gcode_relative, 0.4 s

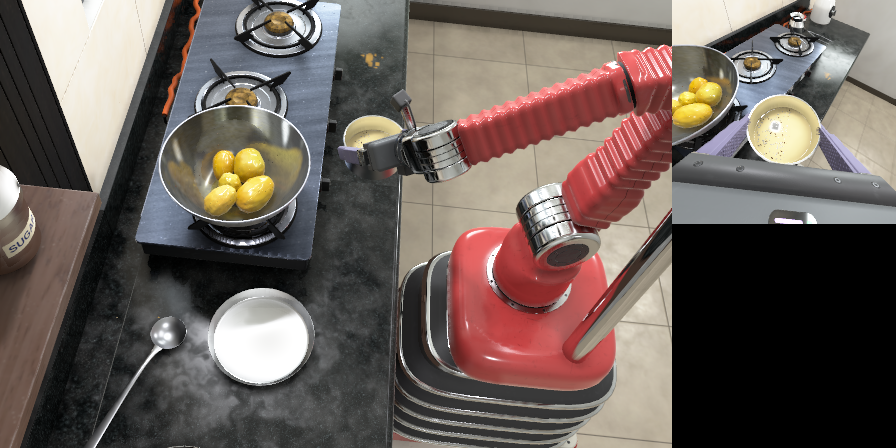R 373 -108 241, 33 -62 -71, -88 -47 0, 112. Camera 434 759 1242, -1 -56 -83, -99 -8 6

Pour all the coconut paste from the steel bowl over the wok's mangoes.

G91 G1 X73.2 Y38.6 Z35.6 A0.3 B-0.2 C14.4 S98.0
